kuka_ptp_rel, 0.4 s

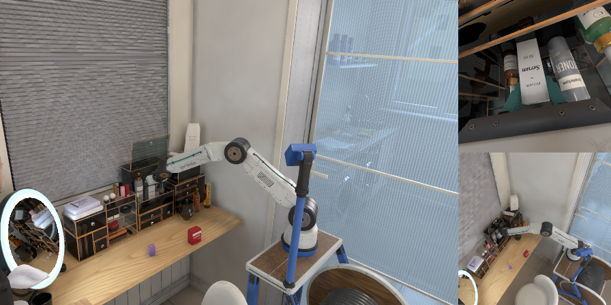R joints -22 47 71 -43 28 60, 1080 233 204, 69 -7 -72, 10 100 0, 43. Camera -378 1283 1030, 61 -73 -32, -76 -65 5

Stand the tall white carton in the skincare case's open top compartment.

PTP_REL {A1 0.01, A2 0.08, A3 -0.08, A4 -0.01, A5 0.02, A6 -0.04}
GRIP(56.3)
